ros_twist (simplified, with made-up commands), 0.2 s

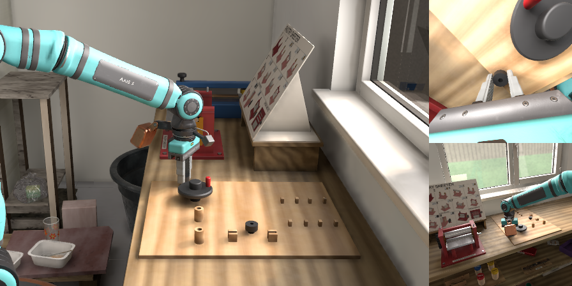R 421 422 811, 0 0 -100, -4 -100 0, 29. Base. Camera 994 -902 1459, -32 88 -35, 94 35 2

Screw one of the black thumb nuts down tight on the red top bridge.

twist: {linear: {x: -0.026, y: 0.051, z: 0.119}, angular: {x: -0.01, y: 0.01, z: 0.26}}
gripper: {position: 0.000}
cmd_vel: {linear: {x: 0.000, y: 0.000}, angular: {z: 0.00}}
